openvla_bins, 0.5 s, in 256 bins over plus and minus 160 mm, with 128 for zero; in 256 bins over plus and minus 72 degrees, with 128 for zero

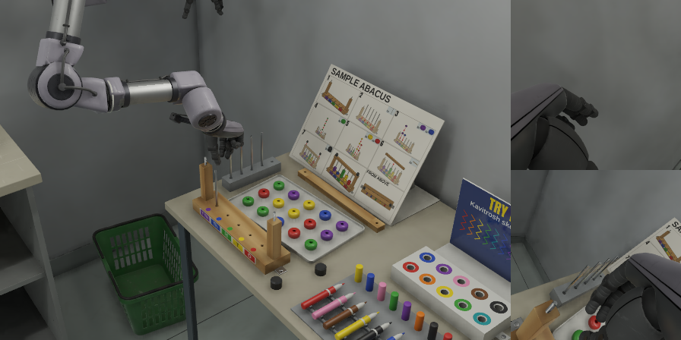R -87 -34 1675, 1 82 57, 42 -52 74, 18, tips 15 30 124, 22 64 125, 5 63 124, -11 40 67, -27 37 59. L -171 -508 2133, 0 83 55, -93 20 -29, 96, tips 15 12 123, 26 -105 124, 5 -106 125, -16 -106 122, -40 -102 103. Base. Camera 1073, 0 -83 -55

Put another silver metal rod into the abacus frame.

176 88 191 128 116 119 50 128 128 128 128 128 128 128 128 128 128 128 128 128 128 128 128 128 128 128 128 128 255 128 128 128 128 128 128 128 128 128 128 128 128 128 128 128 128 128 128
